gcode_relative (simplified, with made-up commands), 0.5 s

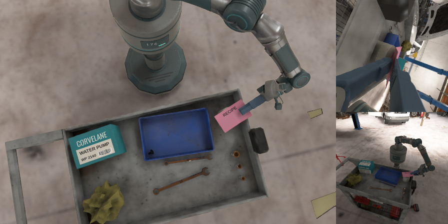R 615 295 1014, 32 -88 -36, 11 -35 93, 2. Camera 648 -55 1953, -11 3 -99, 24 97 0

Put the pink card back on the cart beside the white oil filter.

G91 G1 X1.6 Y-0.1 Z-0.6 A-0.2 B-0.2 C0.0 S18.0
